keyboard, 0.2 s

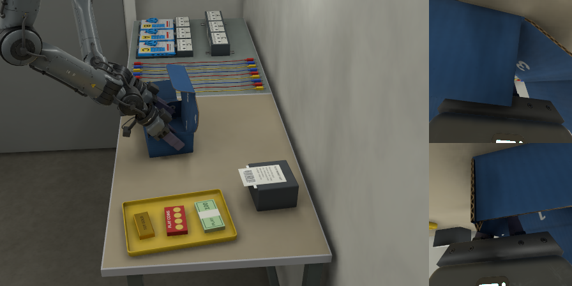R -112 873 1317, 61 77 16, -23 -1 97, 30. L -152 878 1513, 74 66 16, -21 1 98, 7. Base. Camera 913, 0 56 83, 100 0 0

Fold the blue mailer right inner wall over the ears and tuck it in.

R> f2 s1 l1 x30 L> x1
